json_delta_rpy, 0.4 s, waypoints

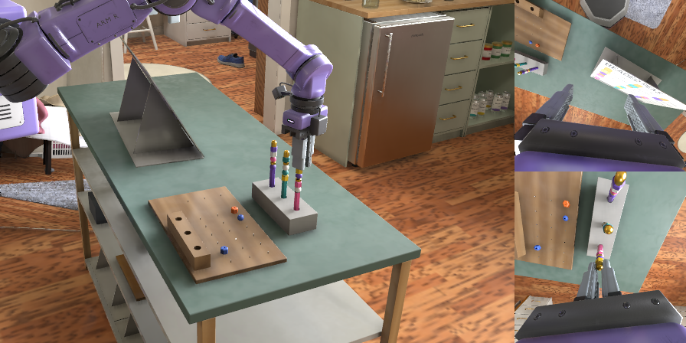R 617 -420 166, 0 0 -100, 99 15 0, 12. L 562 44 402, 0 0 -100, 0 100 0, 94. Base. Camera -214 -1241 721, 58 68 -45, 77 -64 4

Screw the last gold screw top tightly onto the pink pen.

{"right": {"position": {"x": -5.2, "y": 2.2, "z": -0.6}, "rotation": {"roll": 0.0, "pitch": 0.1, "yaw": -64.0}, "grip": 0.09}, "left": {"position": {"x": 0.2, "y": -0.4, "z": -0.2}, "rotation": {"roll": 0.0, "pitch": 0.1, "yaw": 0.0}}, "base": {"forward": 0.0, "left": 0.2, "turn_left": 0.0}}
